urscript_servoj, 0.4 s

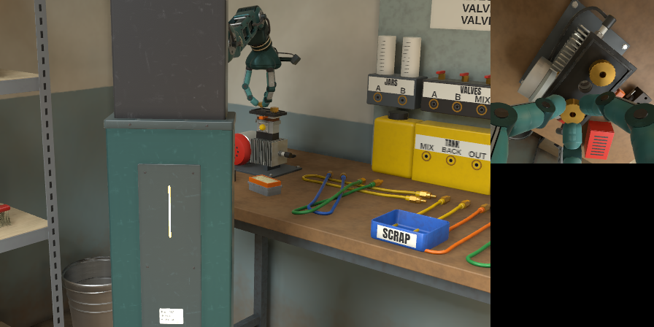R joints 17 26 82 -10 -69 -164, 563 -169 198, 1 0 -100, -84 54 0, 17, tips 0 -16 152, 14 8 152, -16 9 152. Torso joints 818. Base. Camera -1410 -169 505, 97 2 -24, 3 -100 1
servoj([0.3028, 0.4577, 1.4236, -0.1777, -1.2029, -2.8664])
rq_move(226)
set_thumb([0.000, -0.016, 0.152])
set_index([0.014, 0.008, 0.152])
set_middle([-0.016, 0.009, 0.152])
set_torso([0.818])
set_base([0.000, 0.000, 0.0000])

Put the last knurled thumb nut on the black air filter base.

servoj([0.2770, 0.4729, 1.3753, -0.3070, -1.2186, -2.6647])
rq_move(251)
set_thumb([0.000, -0.007, 0.148])
set_index([0.000, 0.002, 0.145])
set_middle([-0.002, 0.001, 0.145])
set_base([0.000, 0.000, -0.0002])
